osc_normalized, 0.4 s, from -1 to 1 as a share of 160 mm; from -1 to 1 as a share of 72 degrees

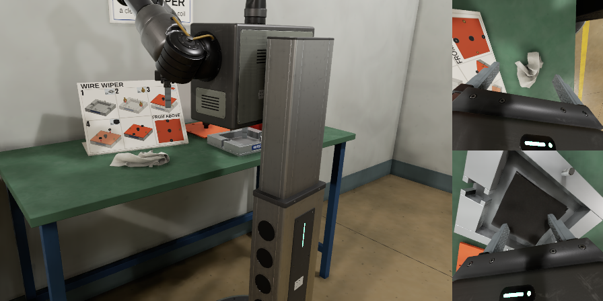R 347 -316 56, 0 0 -100, -63 78 0, 80. L 420 40 225, 0 0 -100, -80 60 0, 110. Base. Camera -685 864 481, 66 -68 -31, -71 -70 2

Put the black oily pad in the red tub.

[-0.005, 0.000, -0.133, 0.000, 0.000, 0.000, -0.45, 0.000, 0.000, 0.000, 0.000, 0.000, 0.000, -1.00, 0.000, 0.000, 0.000]
